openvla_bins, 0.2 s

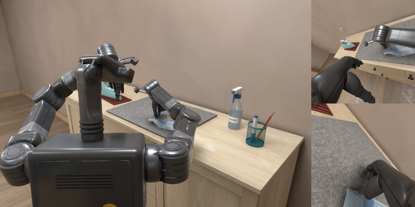R 12 70 1347, 1 94 33, 39 -31 87, 15, tips 13 26 124, 17 68 126, 6 44 75, -10 41 66, -22 40 59. L -166 -41 1059, 2 94 35, -1 35 -94, 96, tips 15 12 123, 21 -106 124, 4 -106 125, -13 -107 122, -28 -104 102. Camera 566, -2 -94 -35

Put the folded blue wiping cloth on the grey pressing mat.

128 128 128 128 128 128 35 129 129 129 127 126 128 128 128 128 128 127 128 128 128 128 128 128 128 128 128 128 255 128 128 128 128 128 128 128 128 128 128 128 128 128 128 128
